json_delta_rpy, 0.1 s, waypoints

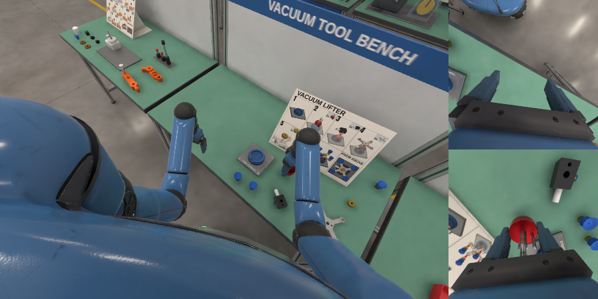R 542 -99 91, -2 -3 -100, -83 56 0, 55. L 460 336 120, 0 0 -100, 0 100 0, 94. Base. Camera 93 27 851, 47 20 -86, 39 -92 0

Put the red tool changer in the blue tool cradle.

{"right": {"position": {"x": 5.6, "y": 25.5, "z": 5.0}, "rotation": {"roll": 0.7, "pitch": -0.4, "yaw": 18.0}, "grip": 0.48}, "left": {"position": {"x": -0.2, "y": 0.1, "z": 0.7}}, "base": {"forward": 0.2, "left": -0.2, "turn_left": 0.0}}
